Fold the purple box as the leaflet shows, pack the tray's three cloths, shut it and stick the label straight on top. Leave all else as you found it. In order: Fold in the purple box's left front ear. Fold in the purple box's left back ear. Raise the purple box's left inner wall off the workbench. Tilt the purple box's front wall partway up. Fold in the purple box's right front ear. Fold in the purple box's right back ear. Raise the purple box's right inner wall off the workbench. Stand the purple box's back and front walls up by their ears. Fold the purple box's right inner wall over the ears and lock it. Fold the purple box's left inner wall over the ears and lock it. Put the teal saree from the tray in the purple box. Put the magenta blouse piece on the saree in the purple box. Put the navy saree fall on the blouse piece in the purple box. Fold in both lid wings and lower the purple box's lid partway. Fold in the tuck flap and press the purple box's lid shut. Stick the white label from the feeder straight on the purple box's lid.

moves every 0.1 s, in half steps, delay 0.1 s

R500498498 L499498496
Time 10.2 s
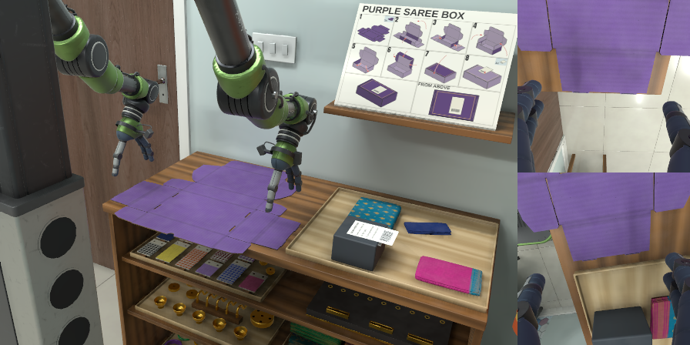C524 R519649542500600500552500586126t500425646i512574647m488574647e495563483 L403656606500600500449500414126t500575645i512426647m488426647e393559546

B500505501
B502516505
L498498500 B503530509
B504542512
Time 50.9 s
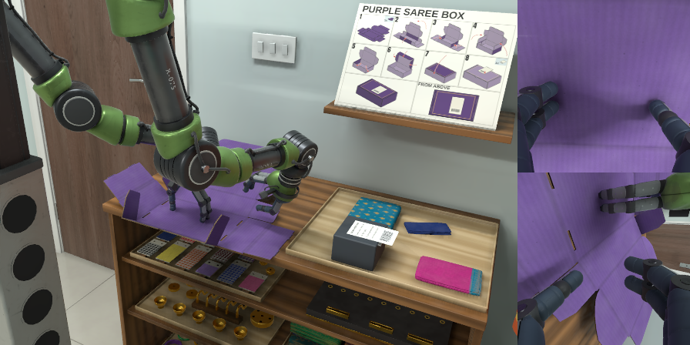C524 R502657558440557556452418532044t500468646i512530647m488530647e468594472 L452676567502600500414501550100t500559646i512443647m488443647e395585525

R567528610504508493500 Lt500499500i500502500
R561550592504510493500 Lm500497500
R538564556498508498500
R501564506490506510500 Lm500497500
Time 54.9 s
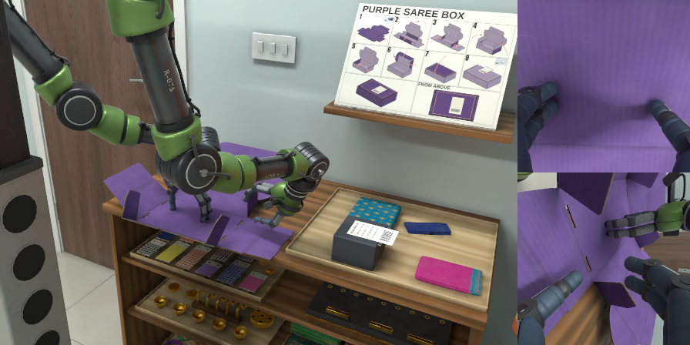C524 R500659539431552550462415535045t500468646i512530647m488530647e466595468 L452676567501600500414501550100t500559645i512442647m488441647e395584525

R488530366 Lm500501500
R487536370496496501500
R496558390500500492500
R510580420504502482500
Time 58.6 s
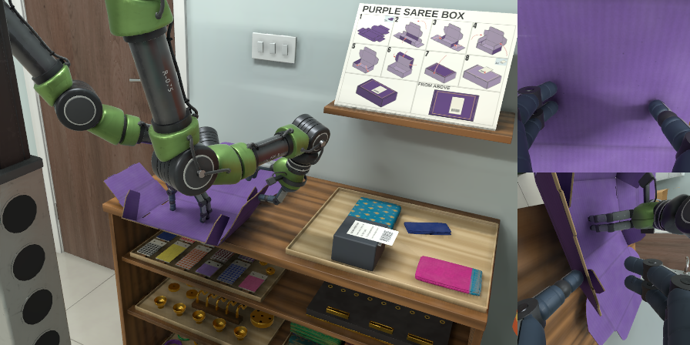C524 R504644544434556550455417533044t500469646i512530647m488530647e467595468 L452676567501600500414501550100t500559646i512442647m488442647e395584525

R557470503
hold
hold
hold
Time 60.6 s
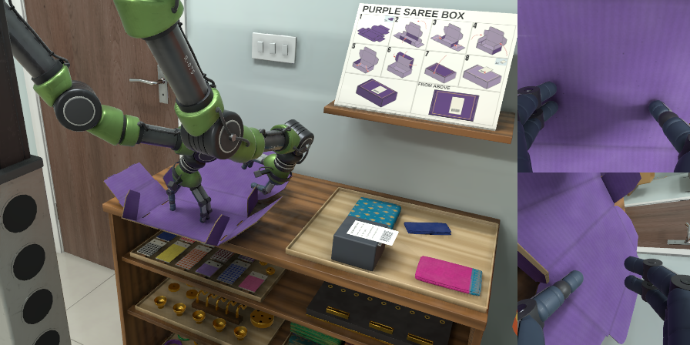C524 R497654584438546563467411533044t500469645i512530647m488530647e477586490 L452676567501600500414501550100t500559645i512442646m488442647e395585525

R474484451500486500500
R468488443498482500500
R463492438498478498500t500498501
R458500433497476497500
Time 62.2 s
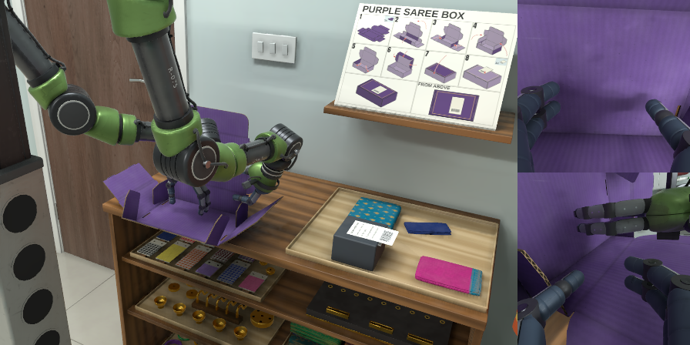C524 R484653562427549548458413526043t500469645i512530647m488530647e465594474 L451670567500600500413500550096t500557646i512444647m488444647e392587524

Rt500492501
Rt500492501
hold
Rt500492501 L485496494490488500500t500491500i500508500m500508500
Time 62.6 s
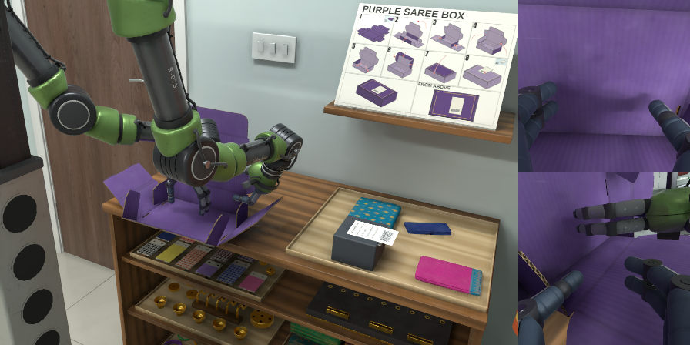C524 R484653562427550548458413526044t500469645i512530647m488530647e465594474 L451670567500600500413500550100t500559645i512442647m488442647e392587524

L458490486474470498500t500488500i500512500m500512500
L430480494460462485500t500488500i500512500
L409472514458470462500t500488500i500512500m500512500
L409464530458486443500t500499500i500501500m500501500
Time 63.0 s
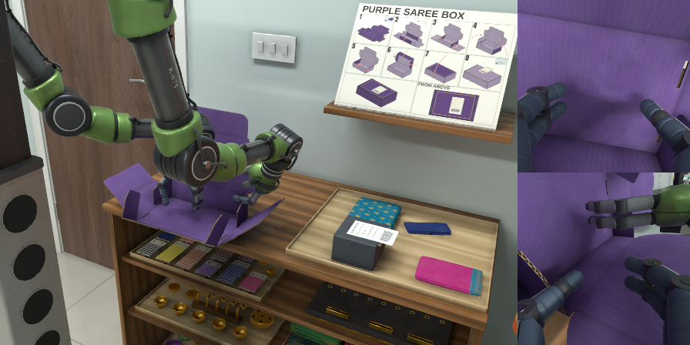C524 R484653562427550548458413527044t500469645i512530647m488530647e465594474 L443667566509598484407514534075t500546645i512454647m488454647e383590525

Rt500491501 L420458535458500431500t500491500i500506500m500506500
L439450533455508426500t500497500i500503500m500503500
L453442526454510424500t500495500i500505500m500505500
L457428519456506424500t500498500i500502500m500502500
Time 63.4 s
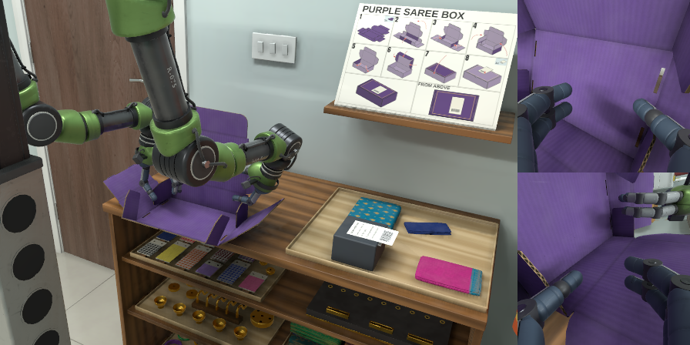C524 R484653562427550548458413527045t500468645i512530647m488530647e465594474 L433661570539584463418550527065t500541646i512458647m488458647e369594523

L451414507458502423500t500487498i500509499m500509499
L442404487463496430500t500499500i500502500m500502500
L436404459470490442500t500493499i500507499m500507499
L435416427478486462500t500506501i500498500m500498500
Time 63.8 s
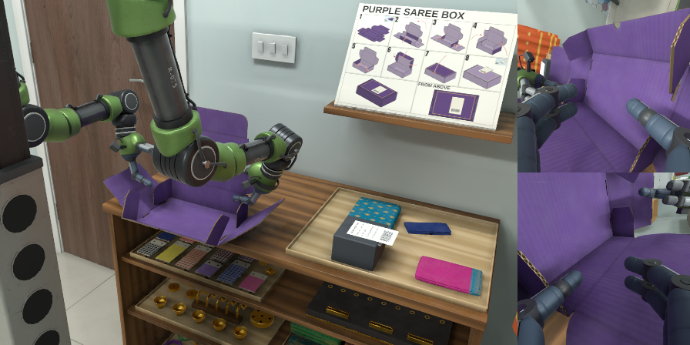C524 R484653562427550547458413527045t500468645i512530647m488530647e465594474 L426647571567551447445583511054t500535645i512464646m488464646e361596522

L439434400486482480500
Rt500493501 L448458379495478495500
L461484368505474503500t500502500
L479522384520476501500
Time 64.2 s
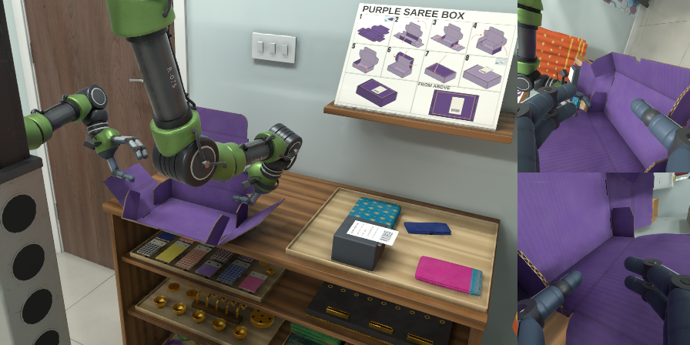C524 R484653562427550547458413527045t500468645i512530647m488530647e465594474 L417636556578540452455589501059t500539646i512462646m488462646e352598505

L505564423534482487500
L519578463535490481500
L517560488526494483500
hold
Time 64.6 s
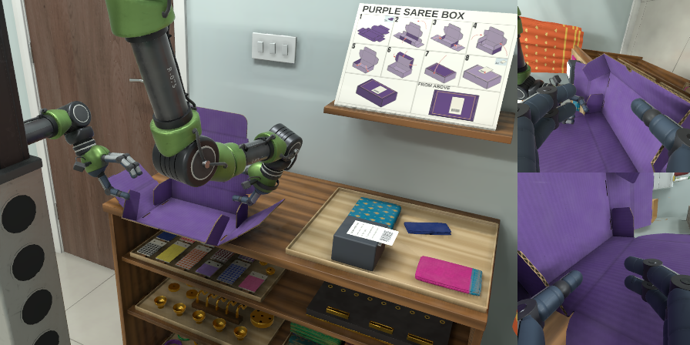C524 R484653562427550548458413527045t500468646i512530647m488530647e465594474 L417645544584541466460591511060t500539645i512462646m488462646e342595484

hold
hold
hold
L506510510500502502500
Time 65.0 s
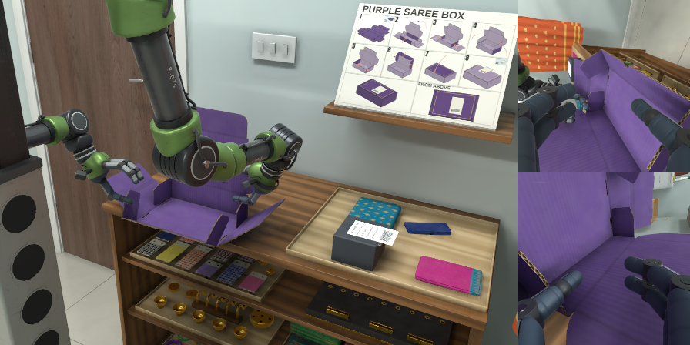C524 R484653562427550548458413527045t500468646i512530647m488530647e465594474 L418647544586540468462591514060t500539645i512462646m488462646e341594482

L514518522
L518516531
Rt500494501 L519506535498500500500
L520498539494498501500
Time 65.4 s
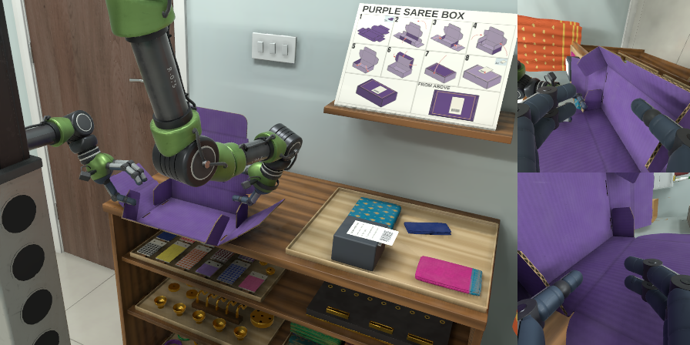C524 R484653562427550547458413527045t500468646i512530647m488530647e465594474 L420650547585541467462591514060t500539645i512462646m488462646e342595485

L522494546487496501500
L525496551477492501500
Rt500493500 L526498555469490499500
L526504557463486500500t500502500
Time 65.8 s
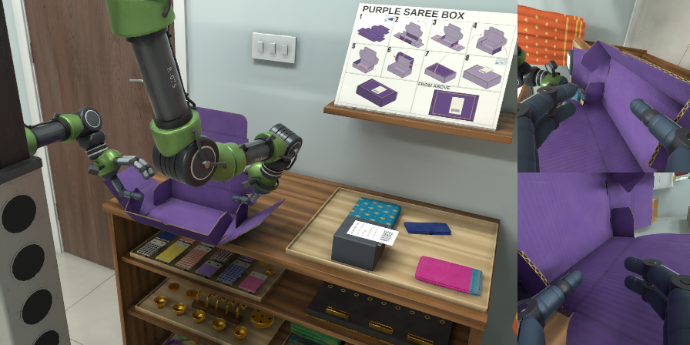C524 R484653562427550548458413527045t500468646i512530647m488530647e465594474 L423649554586539467461592506058t500537645i512462646m488462646e346597493

L524506557457484500500t500503500
L521510552452484501500t500504500
L518512547451482501500
L514514544451482501500t500505500
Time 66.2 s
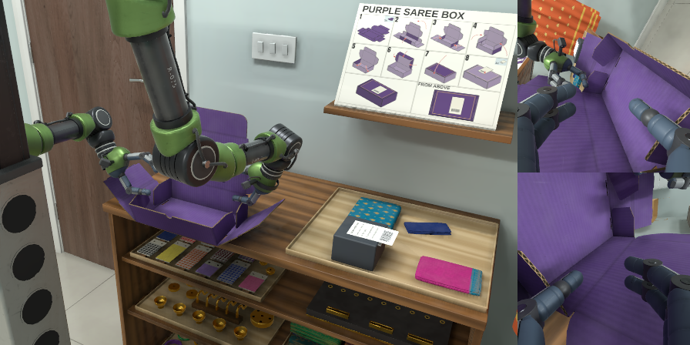C524 R484653562427550548458413527044t500469645i512530647m488530647e465594474 L427649563588532466460590481057t500537645i512462646m488462646e352598506

L511516540451482501500
L509518533452480503500t500506500
L506520528454478506500
L505520524453478508500
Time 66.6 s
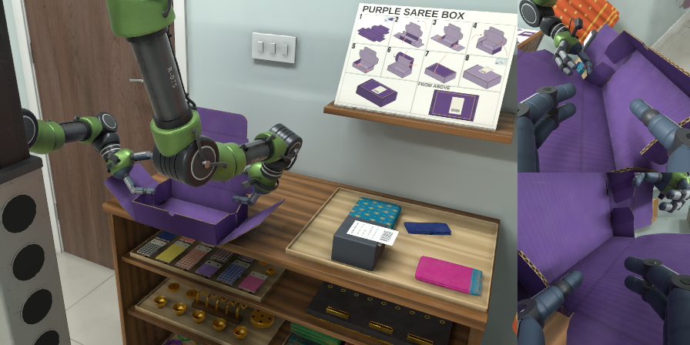C524 R484653562427550547458413527044t500469645i512530647m488530647e465594474 L429651569591525468462580454058t500538645i512462646m488462646e356597517

L503522521453478510500t500506500
L502522519455478510500
L500522518455476510500t500507500
L500522516455476510500t500507501
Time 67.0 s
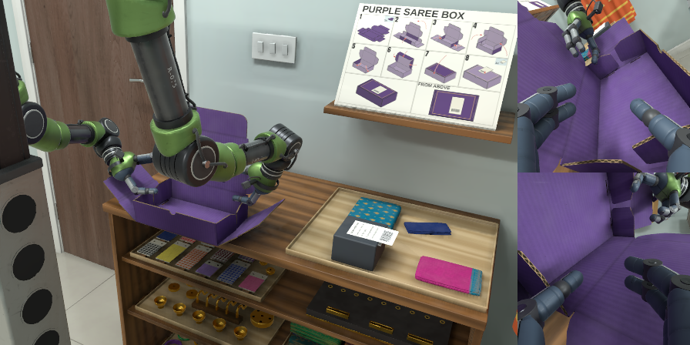C524 R484653562427550547458413527044t500469645i512530647m488530647e465594474 L430654574594523474465561429059t500538645i512462646m488462646e359595527

L498524516453478508500
L497526514453478508500
L493526511454478506500
Rt500492501 L492526508454478506500
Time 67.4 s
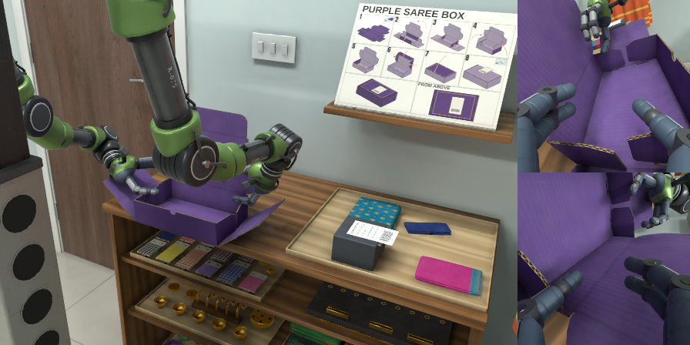C524 R484653562427550548458413527044t500469645i512530647m488530647e465594474 L430656577595522479471541413061t500540646i512462646m488462646e360593532

L492526506456478504500
L499526506467484503500t500503499
L503524503477490501500
L511518496
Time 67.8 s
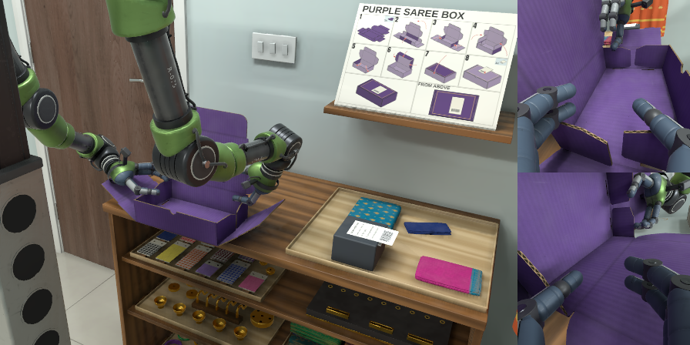C524 R484653562427550548458413527045t500468645i512530647m488530647e465594474 L430660579596521484480519404061t500541646i512462646m488462646e361591539

Rt500493501 L517514489t500503500
L525512481498498500500
R500504500 L523512481t500502500
R502500502 L518512484
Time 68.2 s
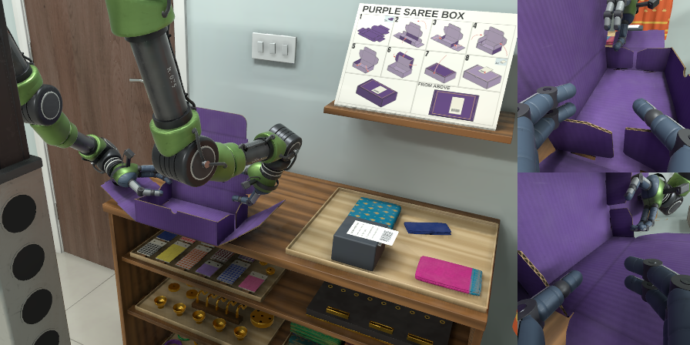C524 R484653562427550548458413527045t500468646i512530647m488530647e465594474 L432661578597521485481515403062t500541645i512462646m488462646e363589542

R503496503 Lt500501500i500501500
R503490503 Lt500495500i500504500m500505500
R505488503t500495500 Lt500489499i500507500m500509500
Rt500497500 Lt500485498i500510499m500512499
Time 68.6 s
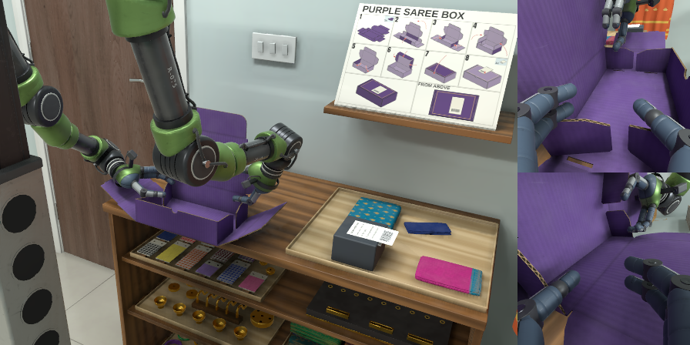C524 R484652562427549548459413527049t500464646i512530647m488530647e465594474 L434661578597521485482516403061t500540645i512464646m488460646e363590541

Rt500502500 Lt500489498i500506499m500510499
R500496500t500505499 Lt500497500i500501500m500506500
Rt500506499 Lt500504501i500496500m500502500
Lt500506502i500495501m500500501
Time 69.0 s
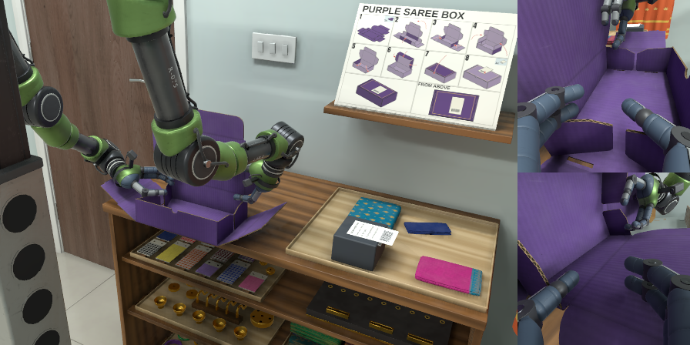C524 R485652563427549548459413526048t500465646i512530647m488530647e465594474 L434661578597521485482516403044t500529644i512470646m488465646e363590541

Lt500506501i500495500
Lt500505501m500500501
Lt500505500i500497500
R498500498 Lm500500499
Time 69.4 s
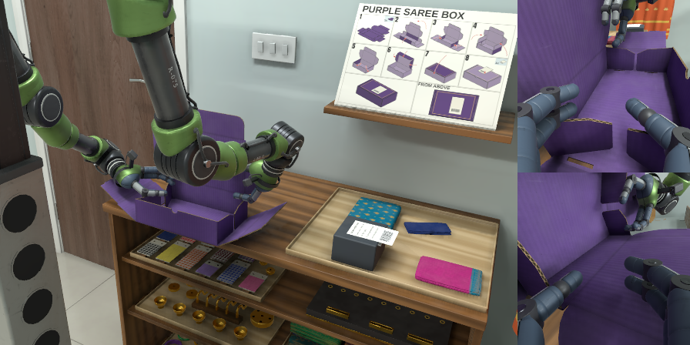C524 R485651563427549548459413526045t500468645i512530647m488530647e465594474 L434661578597521486482516403052t500533645i512465646m488463647e363590541

Lt500504500
hold
Li500499500m500500501
Lm500501501
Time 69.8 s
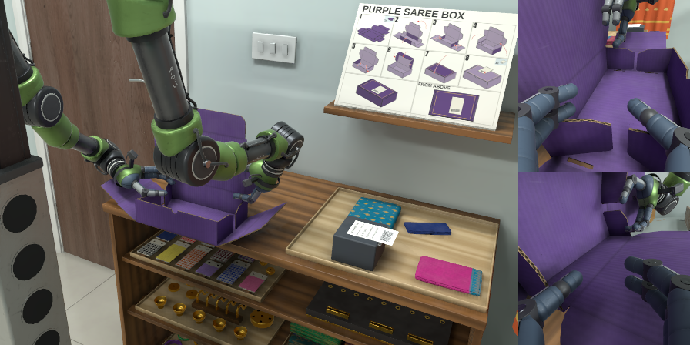C524 R485651562427549548459413526045t500468645i512530647m488530647e465594474 L434661578597521486482516403055t500535645i512464646m488462646e363590541

Lt500503500
Lm500502500
R511486486500494502500t500508500i500492500m500492500 Lt500503500
R530462460496484507500t500512500i500488500m500488500
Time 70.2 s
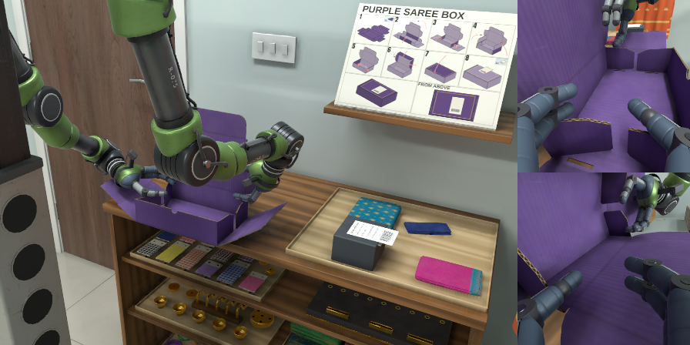C524 R485651562427549547459413526045t500468645i512530647m488530647e465594474 L434661578597521486482516403056t500535645i512463646m488461647e363590541

R552446436496478509500t500512500i500488500m500488500
R568444417495476511500t500503499i500497499m500497499
R576456409494482509500t500511496i500491497m500491497
R582472402t500503499i500498499m500498499
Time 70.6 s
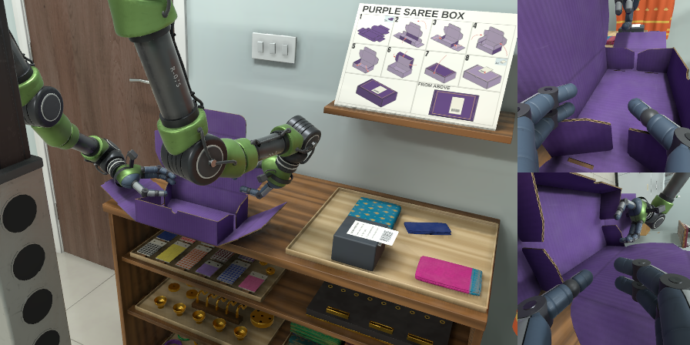C524 R492644552420546538460411524023t500479645i512520646m488519646e469593474 L434661578597521486482516403056t500535645i512463646m488461646e363590541

R583490398494496501500t500512497i500490498m500490498
R580506395495502497500t500517493i500486495m500486495
R572520391497506495500t500499501i500500501m500501501
R565532388500508492500t500492504i500505503m500506503
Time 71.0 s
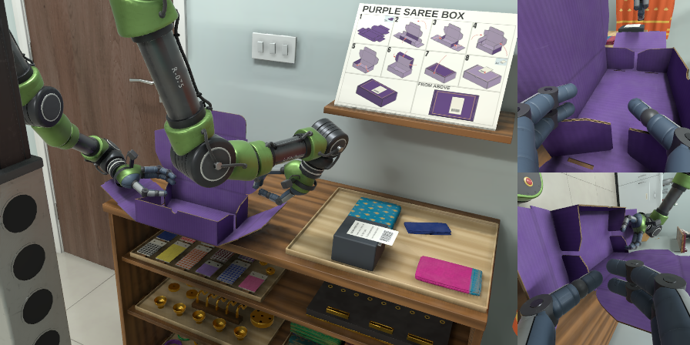C524 R506642536419547536460412525000t500494640i512509643m488508643e473593472 L435661578597521486482516403056t500536645i512463646m488461646e363590541

R553544387505510489500i500509504
R540556388511512486500m500505502
R524572397513516487500
R512590410513520487500
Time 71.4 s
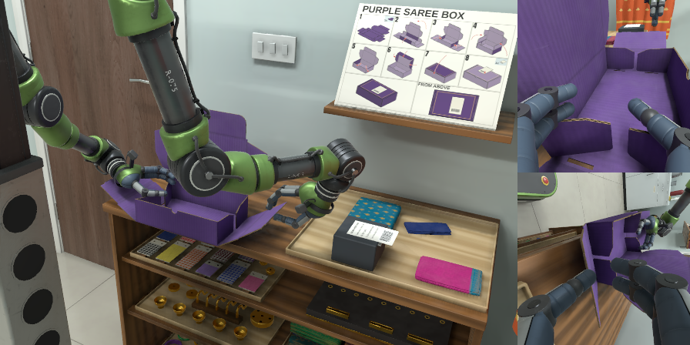C524 R514650518424550542457413525016t500483645i512516647m488517647e472594465 L435661578597521486482516403056t500536645i512463646m488461646e363590541

R492596445517522488500
R469592493521524490500 L495508493
R460572524520520492500
R467542525513514495500
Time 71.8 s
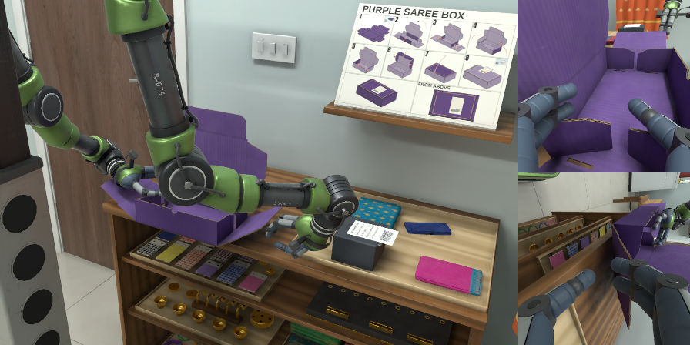C524 R513665511433549556455413521017t500482646i512517647m488517647e465596459 L435661578597521486482516403057t500536645i512463646m488461646e363590541

R482518514
hold
R498502502
hold
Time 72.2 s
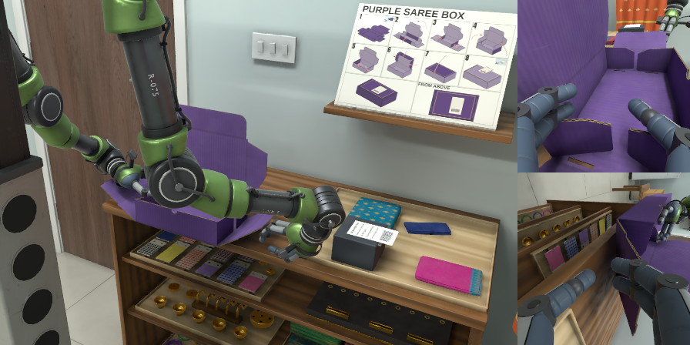C524 R510668514436547561454413520017t500482646i512517647m488517647e461597458 L434661578597521486482516403057t500536645i512463646m488461646e363590541

R497498503502500500500t500496500i500504500m500504500
R487490520505494505500
R476482540509486512500
R467472562513478515500t500495500i500505500m500505500
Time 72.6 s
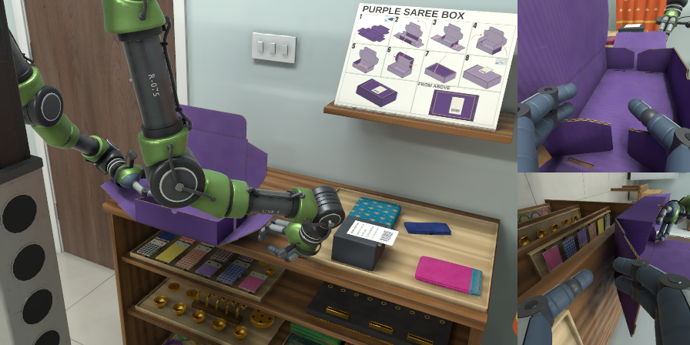C524 R509668515435546561455412518023t500479646i512519647m488520647e461597458 L434661578597521486482516403057t500536645i512463646m488461646e363590541

R464466576512474517500
R466460585508476512500t500493500i500507500m500507500
R465456588503478505500t500497500i500504500m500503500
R461458590500482500500t500494500i500507500m500507500
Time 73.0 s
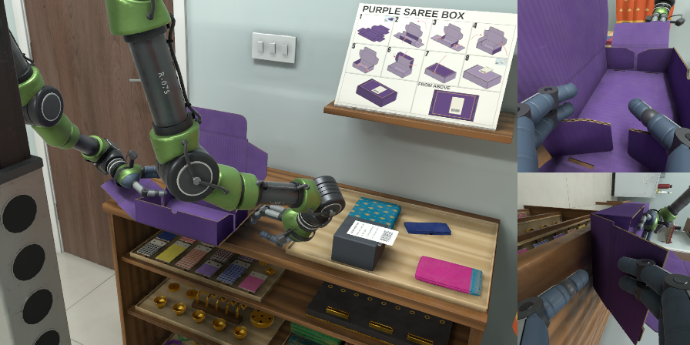C524 R503661529423536552461408506035t500473646i512526647m488525647e467596463 L434661578597521486482516403057t500536645i512463646m488460646e363590541

R455464588500486498500t500497500i500503500m500505500
R442474581t500493500i500507500m500510500
R432484571t500497500i500503500m500507500
R430496556t500493500i500507500m500511500
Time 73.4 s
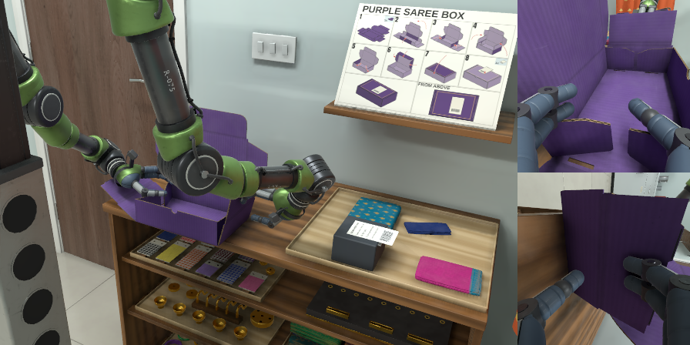C524 R497657541420537547460409504045t500468646i512530647m488531647e468595467 L434661578597521486482516403057t500536645i512463646m488460646e363590541

R435506541500500498500t500497500i500504500
R450510521492502488500t500495500i500505500m500509499
R463508508485504474500t500496500i500506500m500503500
R469506499479506464500i500508501m500499500
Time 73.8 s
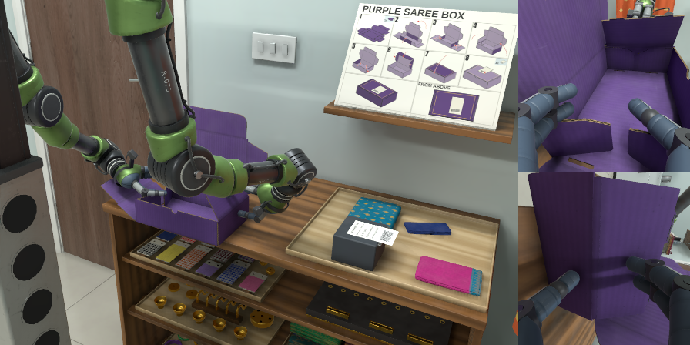C524 R488658547421540547457410506056t500464646i512533646m488541646e463596466 L435661578597521486482516403057t500536645i512463646m488460646e363590541

R473504494477508458500t500497500i500509501
R478504497478508460500
R484506500482508463500i500506500
R487508503483506465500i500503500
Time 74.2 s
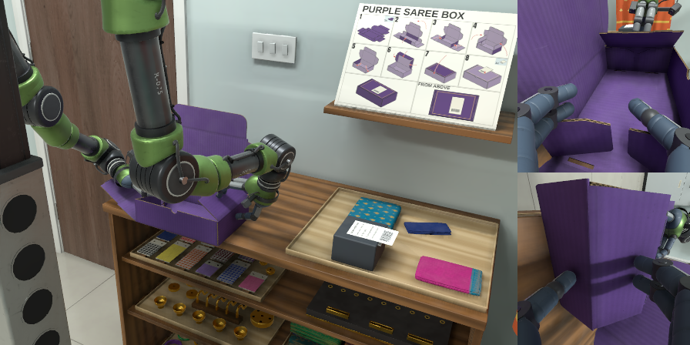C524 R484659547434561543440422518063t500460646i512541647m488539647e456597461 L434661578597521486482516403057t500536645i512463646m488460646e363590541

R487510505485506466500t500499500m500501500
R487508505485504468500
R487510505485506468500i500497500m500501500
R487512505481506465500m500499500
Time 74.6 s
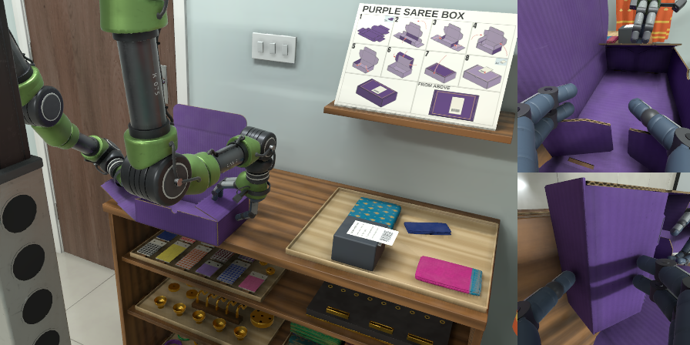C524 R483661548447576539428436526065t500460646i512544646m488540647e453597459 L434661578597521486482516403057t500536645i512463646m488460646e363590541

R488518506480506461500t500501500i500496500m500499500
R488520508479506456500t500503500i500498501m500498500
R490522508479506456500t500508499i500495500m500494499
R492520506483506459500t500506499i500497500m500496500
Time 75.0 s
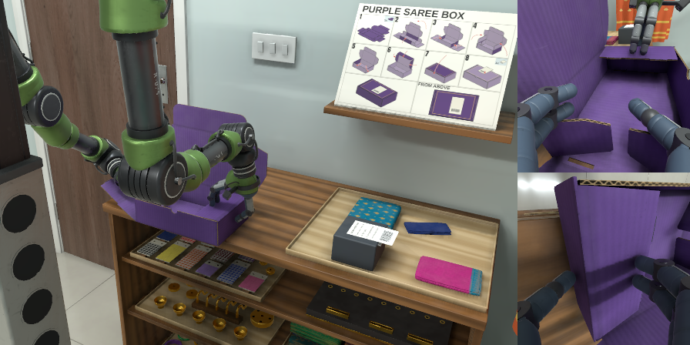C524 R481664548466589531417456535062t500461646i512541647m488539647e452598458 L434661578597521486482516403057t500536645i512463646m488460646e363590541

R495520505483506465500i500497500m500497500
R497522503486504470500t500505500i500494500m500496500
R500522502488504473500t500505500m500495500
R500522500489504477500
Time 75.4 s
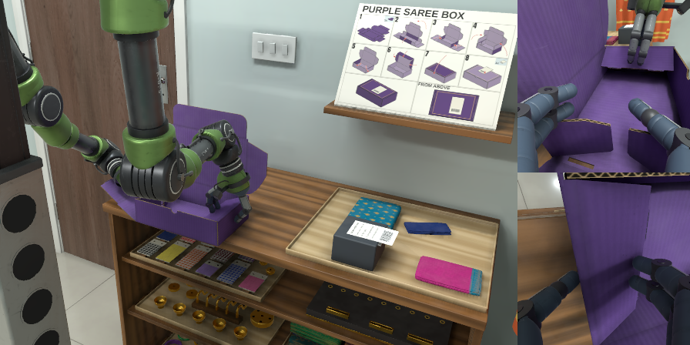C524 R481667549485596523412476540053t500466645i512538646m488534646e451597461 L434661578597521486482516403057t500536645i512463646m488460646e363590541

R502518498490504479500t500505500i500495500m500495500
R502516498491502484500i500496500m500495500
R505516497493502486500t500505500i500496500
R505516497493502486500t500505499i500496499m500495499
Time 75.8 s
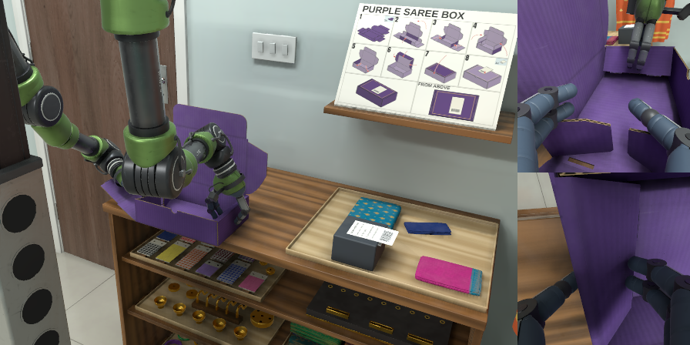C524 R482670549496598518410488543044t500470645i512534646m488530646e451597463 L434661578597521486482516403057t500536645i512463646m488460646e363590541

R505516497492502488500i500495499m500495499
R505514497494502490500t500504500i500496500m500495500
R505512497495502493500t500503500m500496500
R505512495t500503500i500498500m500496500
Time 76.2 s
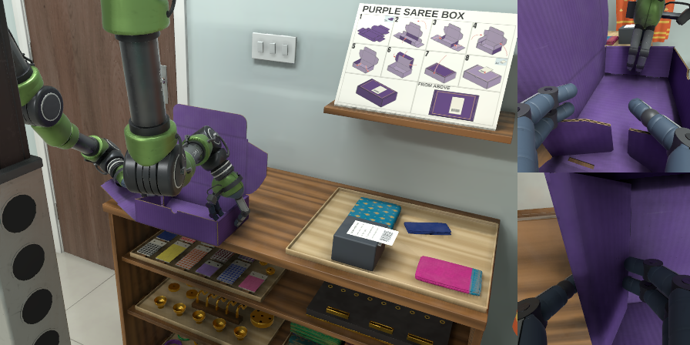C524 R483672549502599515410496544036t500474645i512530646m488526646e451597465 L434661578597521486482516403057t500536645i512463646m488460646e363590541

R505510495497500495500t500503499i500497500m500496500
R507510495i500496500m500496500
R507510495t500503499
R507508495m500497500
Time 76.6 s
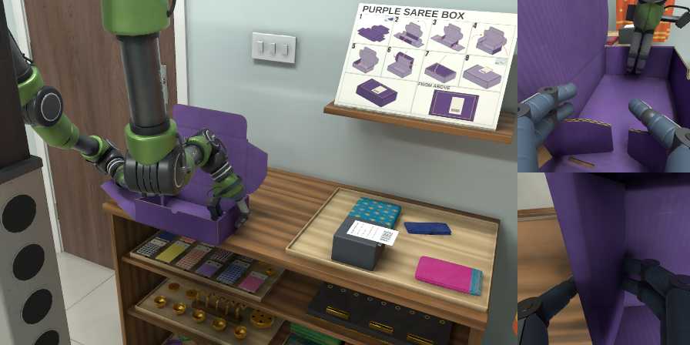C524 R483673548505599514410498544031t500477644i512527646m488524646e451597466 L434661578597521486482516403057t500536645i512463646m488460646e363590541

R505506495502500502500t500503500i500498500m500497500
R505504497503500505500t500503500i500497500m500496500
R505502497505500507500t500504499i500496499m500495499
R505502495504500509500t500504499i500495499m500493499
